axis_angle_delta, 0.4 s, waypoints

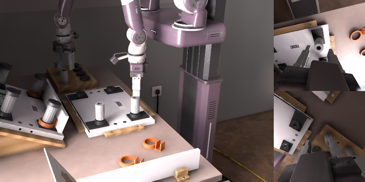R 459 -240 139, -1 1 -100, 70 -71 -1, 56. L 269 160 142, 0 0 -100, 38 93 0, 56. Base. Camera 772 1274 671, -38 -83 -40, -91 41 1

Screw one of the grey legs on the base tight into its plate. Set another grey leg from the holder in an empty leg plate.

right position: 0.5 -4.5 -0.1; rotation: -1.00 -0.03 0.05 0.5
left position: 0.0 0.0 0.0
base: 0.0 0.0 0.0
